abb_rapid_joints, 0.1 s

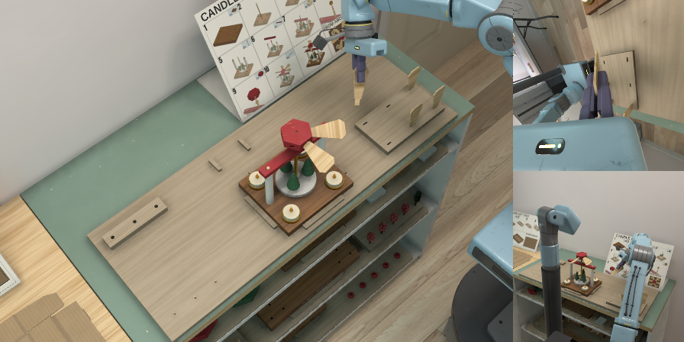R joints -9 41 11 64 -16 120 77, 563 229 191, -49 39 -78, 83 -7 -55, 2. Torso joints 451. Base. Camera -96 1037 1400, 43 -33 -84, -66 -75 -5
MoveAbsJ [-8.8,40.8,11.0,64.4,-16.0,119.9,77.0], vmax, fine, tool0;
g_MoveTo 1.6;
Set_torso [451.1];
Set_base [0.0,0.0,0.0];

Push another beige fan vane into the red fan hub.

MoveAbsJ [-7.3,47.3,14.5,56.7,-7.7,129.5,78.2], vmax, fine, tool0;
g_MoveTo 0.0;
